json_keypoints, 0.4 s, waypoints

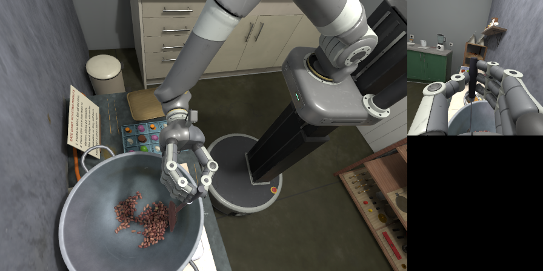R 537 375 460, -11 99 3, 98 10 15, 9, tips 0 -22 175, 30 11 178, 0 11 178, -30 11 177. Base. Camera 615 505 950, -21 -47 -86, -98 11 18
{"arm": {"points": [550.1, 255.7, 455.9, 523.0, 373.5, 457.9, 551.9, 376.4, 462.2], "thumb": [0.0, -21.9, 175.3], "index": [30.3, 10.9, 177.8], "middle": [0.0, 10.8, 177.6], "ring": [-30.3, 10.5, 177.5]}, "base": [0.0, 0.0, 0.000]}

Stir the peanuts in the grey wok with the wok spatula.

{"arm": {"points": [577.6, 253.5, 433.9, 555.6, 371.9, 432.7, 574.7, 373.8, 438.2], "thumb": [0.0, 7.0, 161.3], "index": [30.3, -4.3, 171.1], "middle": [0.0, -6.9, 169.0], "ring": [-30.3, -2.4, 171.8]}}
